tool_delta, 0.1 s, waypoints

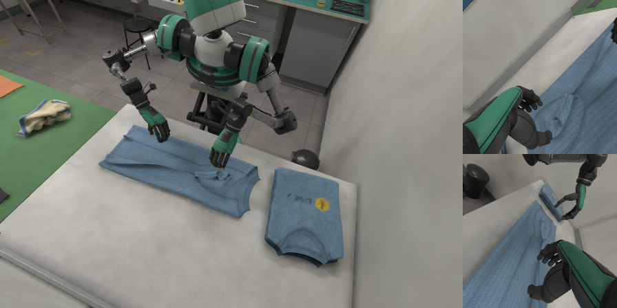R -266 742 620, -10 96 -26, 91 -2 -42, 54, tips 15 12 124, 21 81 125, 4 81 125, -13 82 121, -28 84 109. L 6 711 496, -1 100 0, 53 1 85, 53, tips 15 -12 124, 21 -81 125, 4 -81 125, -13 -82 122, -28 -84 109. Base. Camera 856, 6 81 58, 100 -7 0

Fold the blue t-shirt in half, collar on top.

R537499488501524499499t500500500i500500500r500500500l500500500 L500501501500500500499t500500500i500500500r500500500l500500500 B501500500
